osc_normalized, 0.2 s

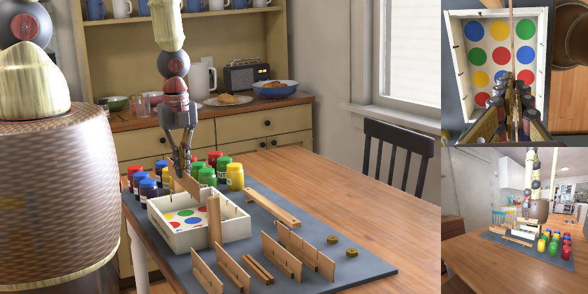R 359 101 185, -1 1 -100, -98 -20 0, 2. Camera 224 -1235 608, 17 95 -26, 98 -19 -7

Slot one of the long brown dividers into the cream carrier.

[-0.016, 0.030, -0.190, 0.000, 0.000, 0.000, 1.00]
